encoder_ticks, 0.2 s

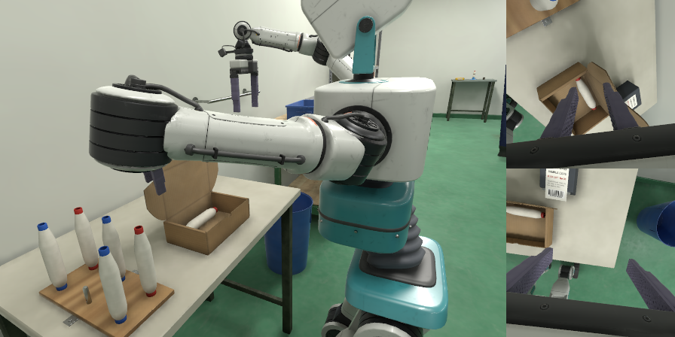R joints 131 34 -116 66 -59 102 -152, 524 -278 369, 0 0 -100, 0 -100 0, 128. L joints 113 54 -107 101 -75 60 -64, 546 192 230, 32 -36 -87, 88 -23 42, 44. Torso joints 360. Base. Camera -34 701 515, 46 -83 -33, -88 -47 -4
3538,2430,724,2795,1375,3214,314,128,3333,2663,827,3192,1200,2732,1316,44,360,0,0,2048

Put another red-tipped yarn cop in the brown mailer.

3538,2429,725,2792,1376,3215,312,128,3391,2604,801,3150,1139,2829,1296,44,359,0,0,2048
